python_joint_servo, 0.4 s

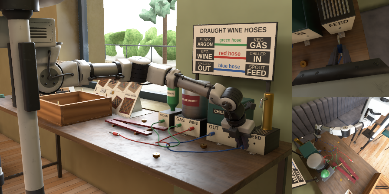R joints 6 92 106 70 -66 -70 -84, 830 -399 50, 50 0 -87, -1 -100 -1, 14. Torso joints 671. Base. Camera -224 -923 454, 70 69 -19, 70 -71 0
arm.servo_j([0.105, 1.598, 1.858, 1.224, -1.158, -1.218, -1.468])
arm.gripper.move(0.014)
torso.move(0.671)
base.move(0.000, 0.000, 0.000)

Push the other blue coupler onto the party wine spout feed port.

arm.servo_j([0.126, 1.592, 1.853, 1.182, -1.170, -1.222, -1.440])
arm.gripper.move(0.000)
